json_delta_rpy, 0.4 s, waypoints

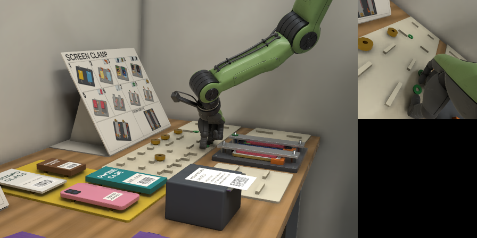R 249 -469 0, 0 0 -100, -73 -68 0, 15, tips 17 26 106, 17 68 107, 7 44 74, -10 40 66. Base. Camera 902 616 345, -45 -87 -20, -89 45 4

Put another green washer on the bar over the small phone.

{"arm": {"position": {"x": -0.1, "y": -0.3, "z": -1.8}, "rotation": {"roll": 0.1, "pitch": 0.0, "yaw": 0.0}, "grip": 0.09, "thumb": {"thumb_x": 0.0, "thumb_y": 4.5, "thumb_z": 0.0}, "index": {"index_x": 0.0, "index_y": -4.0, "index_z": 1.0}, "middle": {"middle_x": 0.0, "middle_y": 0.0, "middle_z": 0.1}, "ring": {"ring_x": 0.2, "ring_y": 0.0, "ring_z": -0.8}}}
